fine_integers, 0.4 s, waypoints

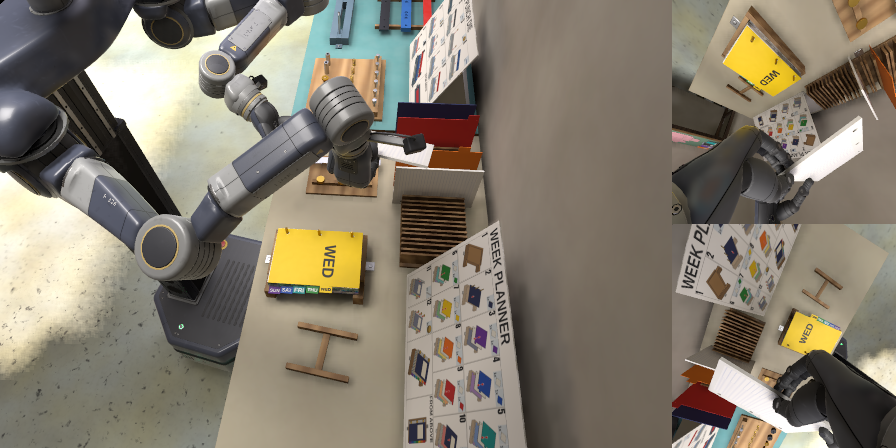R 582 1 363, 5 86 -51, -7 -51 -86, 1, tips 15 36 124, 24 53 125, 6 53 126, -10 40 65, -22 39 59. L 483 16 359, 99 2 10, -10 48 87, 0, tips 14 -38 124, 23 -53 126, 5 -53 125, -10 -43 56, -22 -42 51. Base. Camera 694 -528 956, -19 52 -84, 96 28 -5
58237,132,36273,-21080,1109,-125,144,1519,3648,12448,2356,5271,12548,616,5315,12559,-992,4036,6535,-2155,3929,5899,48346,1634,35942,7668,13288,8741,0,1411,-3800,12397,2349,-5294,12552,530,-5265,12493,-1048,-4283,5563,-2200,-4197,5108,0,0,0

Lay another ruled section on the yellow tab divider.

58214,139,36295,-21081,1109,-120,0,1720,5748,11648,2163,4263,12139,533,4191,12027,-990,4036,6105,-2055,3929,5599,48279,1662,35888,7675,13256,8758,646,1406,-3528,12427,2336,-5682,12575,533,-5698,12518,-1071,-4311,5524,-2124,-4107,5190,3,10,2
